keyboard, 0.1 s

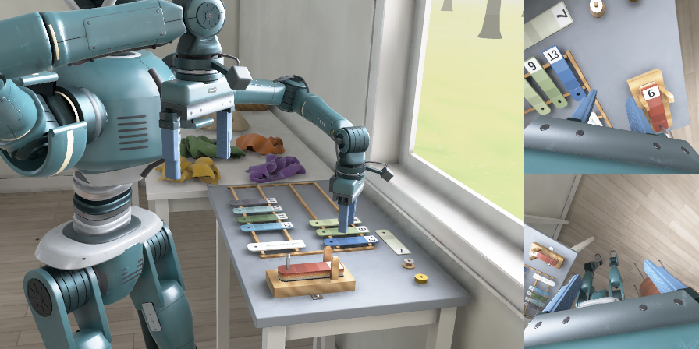R -86 256 796, 0 100 0, -53 0 -85, 110. L 218 555 1253, 0 100 0, -40 0 -91, 52. Base. Camera 668, 1 33 94, 100 -3 0

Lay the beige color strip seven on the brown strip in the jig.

L> d13 f6 w13 e5
